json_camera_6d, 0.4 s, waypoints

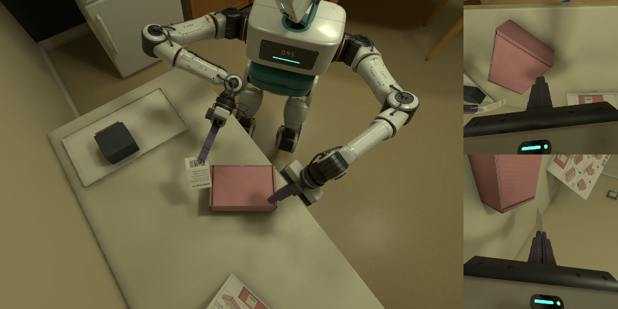R -97 8 906, -40 92 0, 9 4 -100, 0. L 135 149 911, -51 46 73, 61 79 -7, 0. Base. Camera 1808, 1 -38 -92
{"right": {"position": [-0.097, 0.008, 0.906], "rotation": [0.913, 0.396, 0.100, 0.090, 0.044, -0.995], "gripper": 0.000}, "left": {"position": [0.135, 0.149, 0.911], "rotation": [0.604, -0.412, 0.682, 0.615, 0.786, -0.071], "gripper": 0.000}, "base": [0.000, 0.000, 0.000]}

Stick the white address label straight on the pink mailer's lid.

{"right": {"position": [0.061, 0.051, 0.912], "rotation": [0.843, 0.536, 0.045, 0.018, 0.055, -0.998], "gripper": 0.000}, "left": {"position": [0.135, 0.149, 0.911], "rotation": [0.604, -0.411, 0.683, 0.614, 0.786, -0.070], "gripper": 0.000}, "base": [0.000, 0.000, 0.000]}
